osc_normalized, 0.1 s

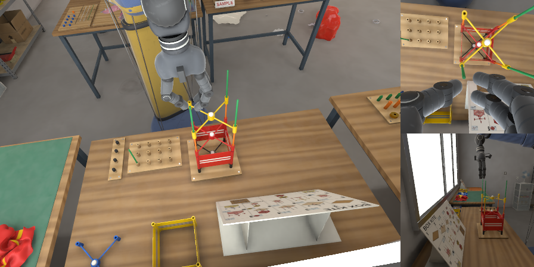R 765 -229 451, -3 10 -99, 42 91 8, 14, tips 0 -19 177, 15 18 178, -15 16 178. Base. Camera 1150 -404 869, -54 27 -80, 53 85 -7

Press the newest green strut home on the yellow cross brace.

[0.022, 0.029, 0.001, 0.000, 0.000, 0.000, 0.82, 0.000, 0.000, 0.000, 0.000, 0.000, 0.000, 0.000, 0.000, 0.000, 0.000, 0.000, 0.000]
